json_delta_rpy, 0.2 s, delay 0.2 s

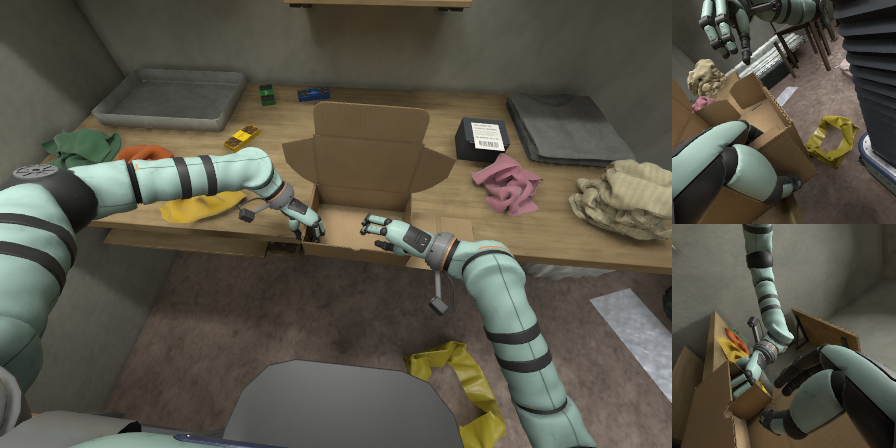R 403 -31 930, 40 54 -74, 27 70 66, 26, tips 13 20 104, 17 59 105, 4 59 105. L 443 114 826, -20 0 -98, 3 100 0, 5, tips 13 -32 104, 17 -49 104, 3 -50 104. Base. Head 6 49. Camera 125 8 1373, 56 6 -83, 10 -100 -1

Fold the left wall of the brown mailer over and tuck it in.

{"right": {"position": {"x": -13.8, "y": 29.6, "z": -25.5}, "rotation": {"roll": 6.5, "pitch": -0.3, "yaw": -3.4}}, "left": {"position": {"x": -0.3, "y": 0.2, "z": -2.5}, "grip": 0.00}}
